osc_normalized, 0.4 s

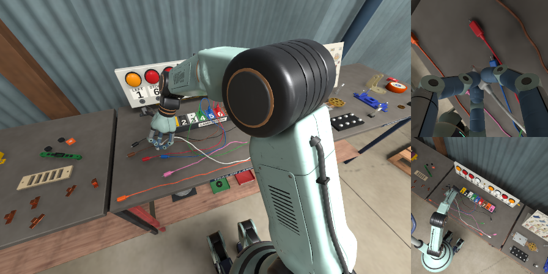R 456 251 93, -13 40 -91, 31 -85 -42, 5, tips 0 -7 143, 12 4 144, -11 2 144. Base. Head -18 50. Camera 54 186 567, 61 -20 -76, -31 -95 0

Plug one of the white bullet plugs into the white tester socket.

[0.497, -0.304, 0.033, -0.645, -0.184, 0.093, 0.80, 0.000, 0.000, 0.000, 0.000, 0.000, 0.000, 0.000, 0.000, 0.000, 0.000, 0.000, 0.000, 0.000, 0.000]
